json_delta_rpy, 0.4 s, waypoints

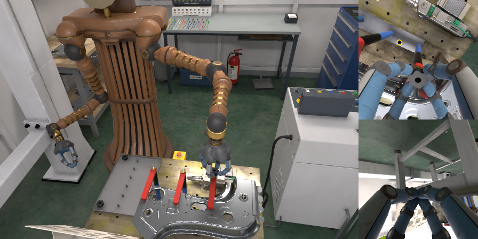R 467 -279 -6, 58 58 -58, -7 74 67, 6, tips 0 -14 178, 11 -2 179, 1 11 179, -10 -1 179. L 721 636 310, 0 0 -100, -92 40 0, 34, tips 0 27 178, 27 -2 178, -2 -27 178, -27 0 179. Base. Camera 1513 615 1233, -78 -12 -62, -12 99 -5

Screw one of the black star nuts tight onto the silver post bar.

{"right": {"position": {"x": -0.1, "y": -0.8, "z": -0.3}, "rotation": {"roll": 0.3, "pitch": 0.0, "yaw": 0.1}, "grip": 0.00, "thumb": {"thumb_x": 0.0, "thumb_y": 2.3, "thumb_z": -1.2}, "index": {"index_x": -3.8, "index_y": 0.0, "index_z": -1.8}, "middle": {"middle_x": -1.1, "middle_y": -4.7, "middle_z": -2.3}, "ring": {"ring_x": 4.2, "ring_y": 1.0, "ring_z": -2.3}}, "left": {"position": {"x": -0.7, "y": -1.3, "z": 0.8}, "rotation": {"roll": 0.2, "pitch": 0.2, "yaw": -44.8}, "grip": 0.10, "thumb": {"thumb_x": 0.0, "thumb_y": -10.8, "thumb_z": -5.4}, "index": {"index_x": -17.3, "index_y": 1.7, "index_z": -8.3}, "middle": {"middle_x": 1.7, "middle_y": 16.7, "middle_z": -8.7}, "ring": {"ring_x": 17.7, "ring_y": 0.0, "ring_z": -8.7}}, "base": {"forward": 0.1, "left": -0.3, "turn_left": 0.0}}
